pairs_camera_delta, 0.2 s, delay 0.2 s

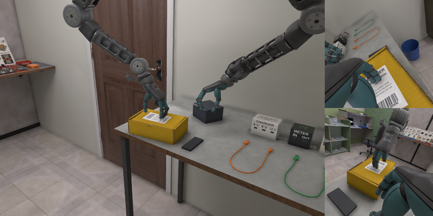R 202 2 1103, -18 98 4, -95 -18 27, 36, tips 15 21 124, 21 72 125, 4 73 125, -13 73 122. L -40 21 1138, -11 89 43, -87 -30 39, 71, tips 15 -5 124, 24 -90 126, 6 -93 125, -10 -41 66. Base. Camera 539, 0 -93 -37

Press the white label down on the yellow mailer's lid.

R: position x=+0 y=+0 z=+0 grip=-1 thumb thumb_x=+0 thumb_y=+0 thumb_z=+0 index index_x=+0 index_y=+0 index_z=+0 middle middle_x=+0 middle_y=+0 middle_z=+0 ring ring_x=+0 ring_y=+0 ring_z=+0 | L: position x=-1 y=-7 z=-4 rotation rx=+0.0 ry=-0.1 rz=+0.2 grip=-34 thumb thumb_x=+0 thumb_y=-17 thumb_z=+0 index index_x=+0 index_y=+18 index_z=+0 middle middle_x=+0 middle_y=+20 middle_z=+0 ring ring_x=+0 ring_y=+0 ring_z=+0 | base forward=+0 left=+0 turn_left=+0.0
